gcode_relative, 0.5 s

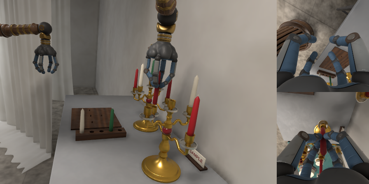R 675 -478 335, -1 1 -100, 42 -91 -1, 13, tips 0 -15 178, 17 0 178, 0 17 178, -16 0 178. L 471 359 259, 0 0 -100, 66 75 0, 59, tips 0 40 179, 39 0 179, 0 -39 179, -39 0 179. Camera 93 -936 468, 69 68 -24, 71 -69 11

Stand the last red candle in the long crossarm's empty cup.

T1 G91 G1 X0.0 Y-0.7 Z-0.7 A0.0 B0.0 C0.0 S0.0
T2 G91 G1 X0.0 Y0.0 Z0.0 A0.0 B0.0 C0.0 S59.3
